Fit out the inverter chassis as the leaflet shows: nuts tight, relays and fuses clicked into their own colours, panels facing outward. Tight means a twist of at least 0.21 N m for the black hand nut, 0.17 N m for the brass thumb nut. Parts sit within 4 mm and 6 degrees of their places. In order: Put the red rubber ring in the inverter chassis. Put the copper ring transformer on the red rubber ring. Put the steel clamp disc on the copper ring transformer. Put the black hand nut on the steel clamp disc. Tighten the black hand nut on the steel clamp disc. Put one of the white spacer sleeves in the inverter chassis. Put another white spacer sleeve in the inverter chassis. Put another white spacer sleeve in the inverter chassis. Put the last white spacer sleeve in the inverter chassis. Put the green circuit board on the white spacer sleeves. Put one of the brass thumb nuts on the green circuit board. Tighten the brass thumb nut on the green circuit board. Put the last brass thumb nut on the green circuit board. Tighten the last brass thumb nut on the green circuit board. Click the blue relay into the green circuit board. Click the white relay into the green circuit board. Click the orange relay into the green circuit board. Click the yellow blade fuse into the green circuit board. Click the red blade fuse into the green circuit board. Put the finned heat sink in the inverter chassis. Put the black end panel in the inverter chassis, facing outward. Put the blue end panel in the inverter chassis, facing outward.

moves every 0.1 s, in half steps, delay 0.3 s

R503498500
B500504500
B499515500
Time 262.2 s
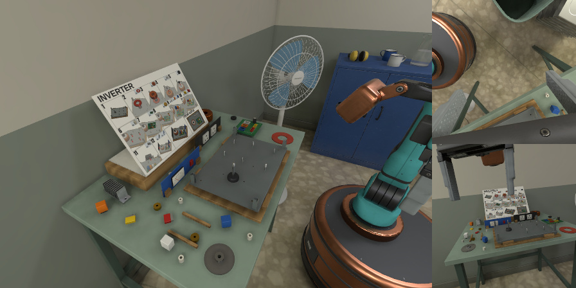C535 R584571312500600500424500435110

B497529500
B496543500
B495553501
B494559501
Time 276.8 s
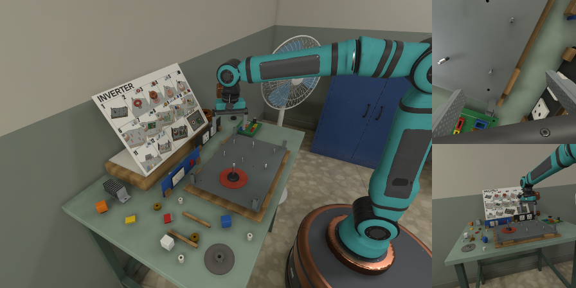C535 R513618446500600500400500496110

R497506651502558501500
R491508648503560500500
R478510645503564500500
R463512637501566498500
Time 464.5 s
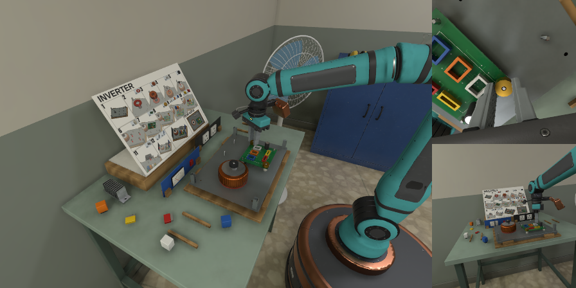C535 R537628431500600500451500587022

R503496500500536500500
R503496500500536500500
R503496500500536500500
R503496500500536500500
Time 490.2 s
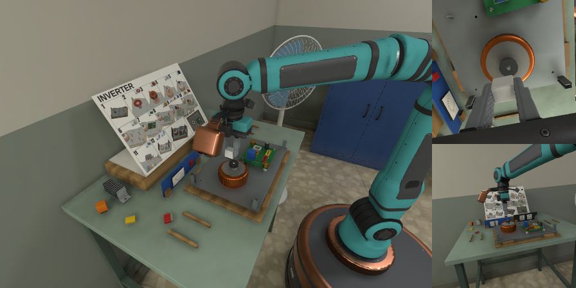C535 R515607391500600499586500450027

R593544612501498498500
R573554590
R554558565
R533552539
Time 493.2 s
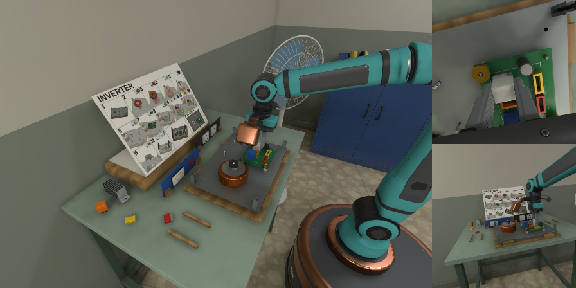C535 R541626423500600500587500451027

R501506498
R501500498
R501496498
hold
R501494498
hold
hold
R501494498499500502515
R501494498499500502507
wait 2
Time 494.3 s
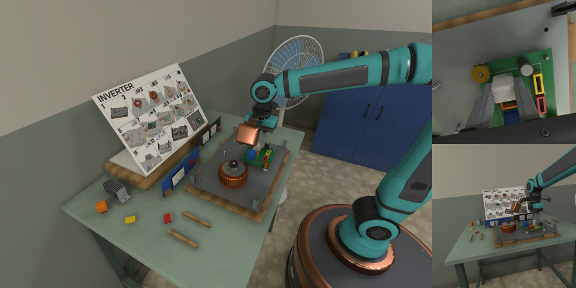C535 R540626423500600500587500451028

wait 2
R503480500
R498464499
R482454490500496500500
R460458479500490500500
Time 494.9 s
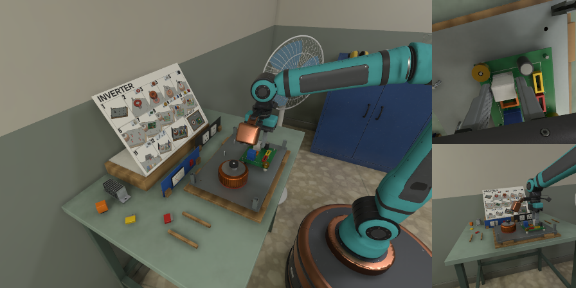C535 R540626423500600499587500451034

R423470460500482500500
R394478443500476500508
R370484427500470500500
R362488418500468500500
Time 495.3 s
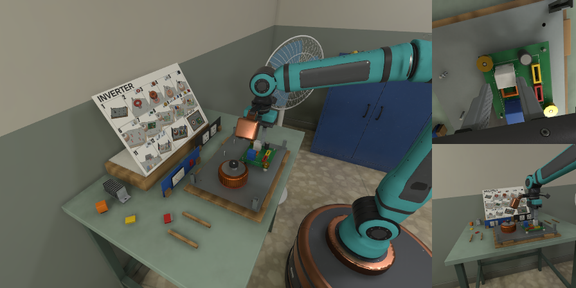C535 R537619421500600499589500454034

R360490414500468500500
R360494411499468502500
R360496411499468502500
R360498411499468502500
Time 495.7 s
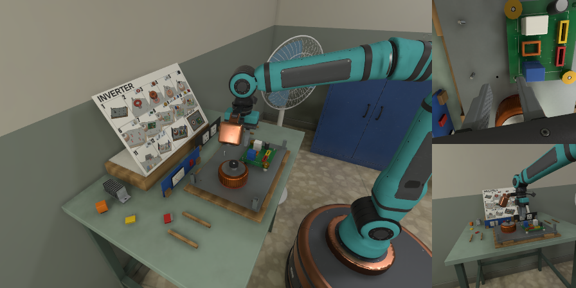C535 R515616409500600500595500469034

R362498412499468502500
R362500412499468502500
R360500414499466502500
R359502415499466502500
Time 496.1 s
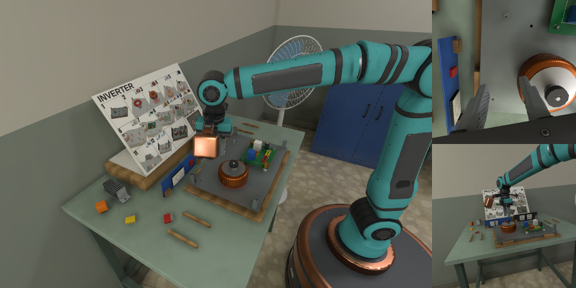C535 R492616395501600500599499487042

R358504420499468502500
R355506423499468502500
R353508429500468503500
R352512433500466503500
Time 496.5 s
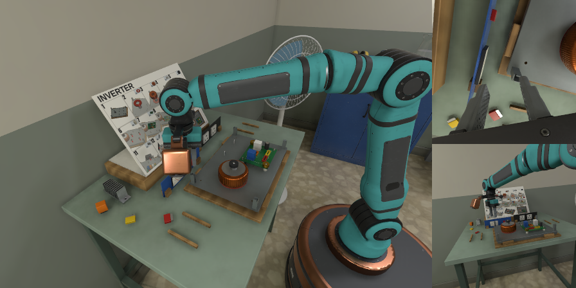C535 R468617380501600500600499506042

R351516440500466503500
R350518447500466500500
R352524460500466500500
R362528470500468500500
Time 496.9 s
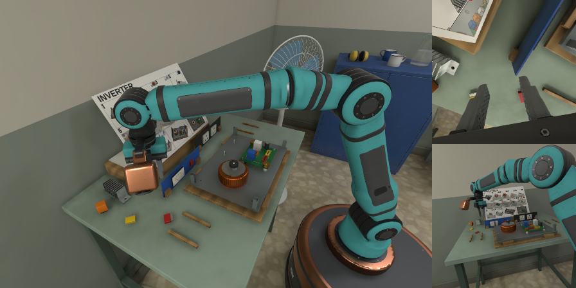C535 R444618368500600500597500525042

R384534482499474502500
R408536490500478503500
R440534496500486503500
R467528498
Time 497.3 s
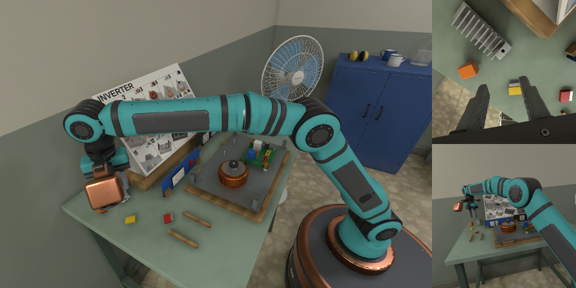C535 R419623361501600500590499543042

R487516500
R497506500500498500500
hold
hold
